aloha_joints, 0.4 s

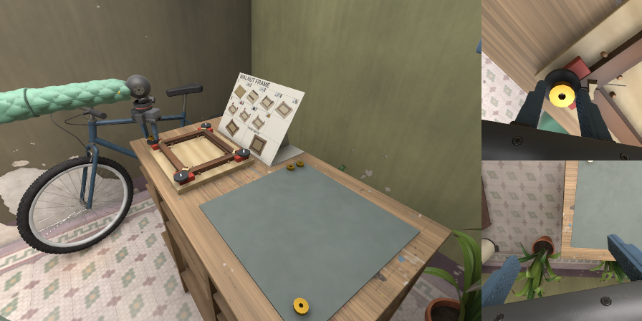R joints 126 60 -92 98 -67 115 -138, 678 -417 483, 0 0 -100, 0 100 0, 110. L joints 82 74 -81 102 -92 91 51, 722 546 75, 0 0 -100, 38 -93 0, 38. Torso joints 606. Base. Camera 284 -330 519, 64 55 -54, 64 -77 -3
[1.433, 1.285, -1.417, 1.785, -1.603, 1.594, 0.883, 0.35, 2.193, 1.051, -1.611, 1.710, -1.175, 2.009, -2.401, 1.00, 0.606, 0.000, 0.000, 0.000]

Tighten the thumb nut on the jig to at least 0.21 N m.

[1.417, 1.283, -1.400, 1.786, -1.608, 1.599, 1.778, 0.35, 2.191, 1.054, -1.612, 1.714, -1.176, 2.006, -2.400, 1.00, 0.609, 0.000, 0.000, 0.000]
